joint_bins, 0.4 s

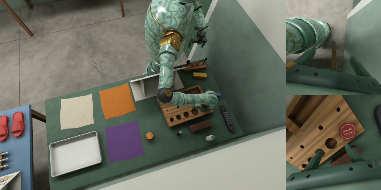R joints 47 82 -59 108 -127 89 -99, 375 -451 910, 0 1 -100, 99 14 0, 75. L joints 26 40 -61 135 87 -132 53, 255 153 847, 0 0 -100, 93 36 0, 110. Torso joints 359. Base. Camera 106 -910 2000, -12 37 -92, 95 31 0

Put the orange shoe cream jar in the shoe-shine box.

107 179 113 139 173 70 130 173 128 128 128 128 128 128 128 255 128 128 128 128
